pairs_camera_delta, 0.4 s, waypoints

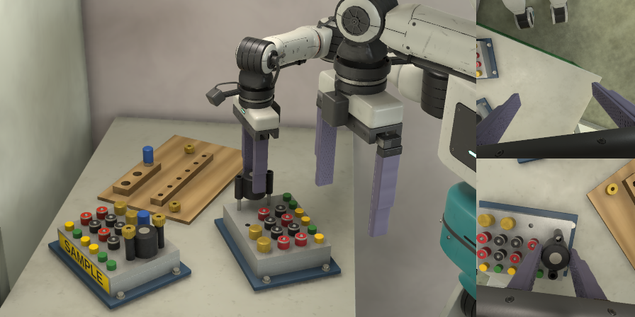R 31 41 1559, -1 88 48, -32 -45 83, 47. L 150 56 1062, -1 88 47, 40 44 -80, 128. Base. Camera 894, 1 -88 -47

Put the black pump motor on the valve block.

R: position x=+0 y=+7 z=+4 rotation rx=+0.1 ry=+0.0 rz=+0.1 grip=-11 | L: position x=+0 y=+1 z=+0 | base forward=+0 left=+0 turn_left=+0.0
